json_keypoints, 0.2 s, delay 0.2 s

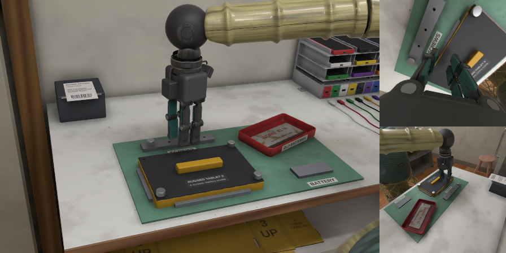R 708 19 75, -1 0 -100, -97 -25 1, 30. Camera -31 285 513, 82 -31 -47, -33 -94 5
{"arm": {"points": [709.9, 19.3, 195.1, 732.6, 25.4, 74.8, 684.0, 12.7, 75.4]}}

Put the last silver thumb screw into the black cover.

{"arm": {"points": [766.7, 67.0, 186.4, 789.4, 76.6, 66.3, 742.6, 58.4, 66.5]}}
